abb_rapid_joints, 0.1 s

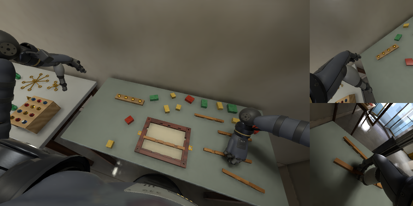R joints 78 51 -113 96 -74 85 43, 364 -292 18, 0 0 -100, -100 3 0, 9, tips 14 35 125, 24 58 126, 6 59 125, -10 41 58, -21 39 54. L joints -4 59 41 123 68 -98 11, 400 461 289, 0 0 -100, -100 0 0, 96, tips 15 12 123, 21 -106 124, 4 -106 125, -13 -107 122, -28 -104 102. Torso joints 780. Base. Camera 121 21 633, 58 17 -80, 28 -96 0
T_ROB_R: MoveAbsJ [78.3,51.0,-113.4,96.4,-74.2,84.6,42.8], vmax, fine, tool0;
T_ROB_R: g_MoveTo 8.5;
T_ROB_R: Set_thumb [14.5,35.0,124.8];
T_ROB_R: Set_index [23.9,58.1,126.0];
T_ROB_R: Set_middle [6.0,58.9,125.4];
T_ROB_R: Set_ring [-9.7,40.7,57.7];
T_ROB_R: Set_little [-21.1,39.3,54.3];
T_ROB_L: MoveAbsJ [-4.2,58.9,40.8,122.8,68.2,-98.4,10.5], vmax, fine, tool0;
T_ROB_L: g_MoveTo 96.0;
T_ROB_L: Set_thumb [15.0,12.0,123.1];
T_ROB_L: Set_index [21.1,-105.6,124.2];
T_ROB_L: Set_middle [4.0,-106.2,125.3];
T_ROB_L: Set_ring [-12.6,-106.9,121.5];
T_ROB_L: Set_little [-28.2,-104.4,102.2];
Set_torso [779.8];
Set_base [0.0,0.0,0.0];

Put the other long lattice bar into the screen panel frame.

T_ROB_R: g_MoveTo 0.0;
T_ROB_R: Set_thumb [17.8,58.4,116.0];
T_ROB_R: Set_index [21.8,47.6,122.1];
T_ROB_R: Set_middle [5.5,48.9,120.6];
T_ROB_R: Set_ring [-9.9,40.8,57.3];
T_ROB_R: Set_little [-19.0,38.0,56.7];
